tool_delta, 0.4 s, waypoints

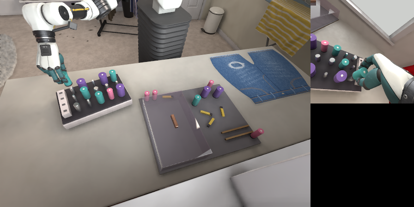R -351 458 438, 0 100 0, 20 0 -98, 24, tips 15 27 124, 24 66 125, 6 65 125, -10 43 56, -22 42 51. Base. Camera 621, 6 82 57, 100 -8 0

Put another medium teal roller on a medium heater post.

R498495548500500500484t500511498i499495499m500493497r500500500l500500500 B500500500
